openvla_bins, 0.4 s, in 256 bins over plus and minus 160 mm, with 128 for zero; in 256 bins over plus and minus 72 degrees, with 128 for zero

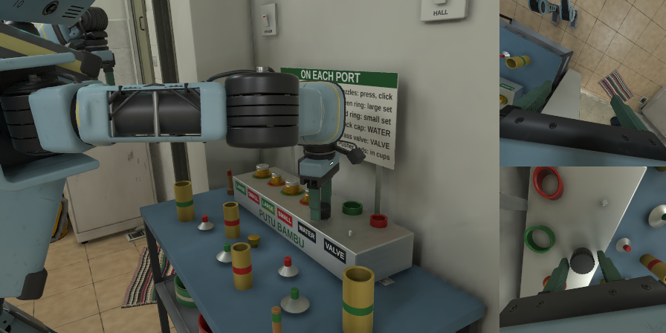R 155 92 852, 7 95 30, -51 29 -81, 53. L -441 -224 1187, 6 95 31, -66 -19 73, 110. Base. Camera 463, -7 -95 -30

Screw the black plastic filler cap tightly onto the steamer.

127 129 127 122 47 103 123 128 128 128 128 128 128 255 128 128 128
